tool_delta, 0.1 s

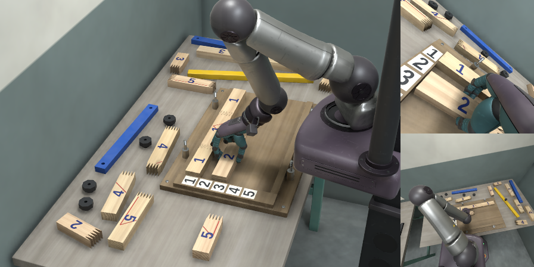R 60 1115 1425, 0 100 -1, -94 0 34, 36, tips 15 20 124, 24 71 125, 6 71 125, -10 42 56, -22 42 51. Base. Camera 1148, -1 59 81, 100 2 0

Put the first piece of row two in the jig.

R507500501500500500485t504540485i498479494m499480492r500500500l500500500
